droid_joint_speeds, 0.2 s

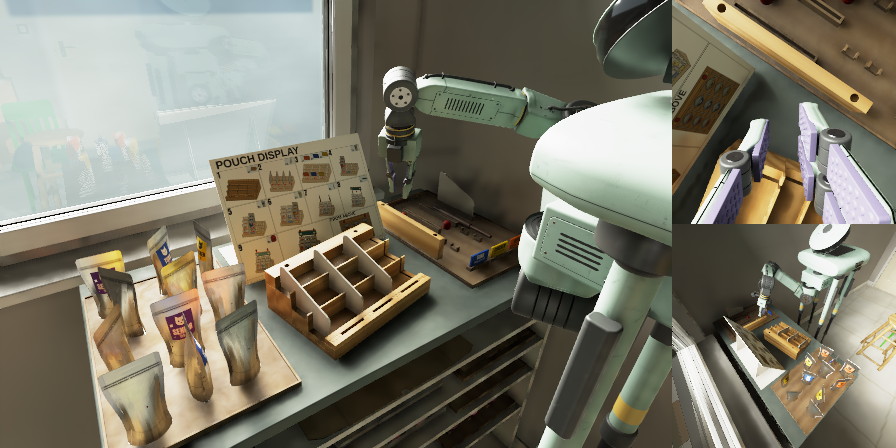R joints 64 116 -68 111 107 -104 -71, 660 -54 197, 16 -23 -96, -84 -55 -1, 22. Torso joints 601. Base. Camera -19 571 585, 74 -48 -48, -55 -84 0

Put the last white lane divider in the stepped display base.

[0.05, 0.04, -0.29, -0.47, 0.06, -0.09, 0.59, 0.82, 0.000, 0.000, 0.000, 0.00]
